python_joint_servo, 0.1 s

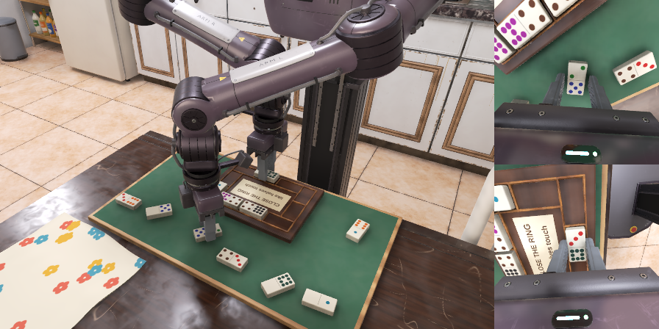R joints 78 14 -113 110 -69 -20 95, 298 -17 808, 0 0 -100, -100 0 0, 27. L joints 74 -4 -102 50 -72 -6 107, 515 -36 795, 0 0 -100, 62 79 0, 37. Torso joints 759. Base. Camera 948 323 1354, -69 -42 -58, -52 85 0
right.servo_j([1.363, 0.242, -1.976, 1.924, -1.204, -0.346, 1.656])
right.gripper.move(0.027)
left.servo_j([1.289, -0.074, -1.779, 0.877, -1.252, -0.101, 1.870])
left.gripper.move(0.037)
torso.move(0.759)
base.move(0.000, 0.000, 0.000)

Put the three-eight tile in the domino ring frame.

right.servo_j([1.357, 0.232, -1.982, 1.913, -1.205, -0.353, 1.658])
right.gripper.move(0.037)
left.servo_j([1.280, -0.083, -1.784, 0.857, -1.244, -0.100, 1.861])
left.gripper.move(0.000)
